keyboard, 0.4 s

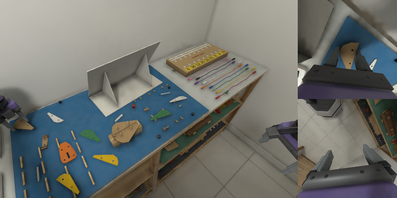R 420 476 203, 0 100 -1, -16 1 99, 94. L -615 578 395, 0 100 0, 52 0 86, 49. Base. Camera 623, 0 72 69, 100 0 0

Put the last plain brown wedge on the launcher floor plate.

L> d70 r55 s10 q10 x9
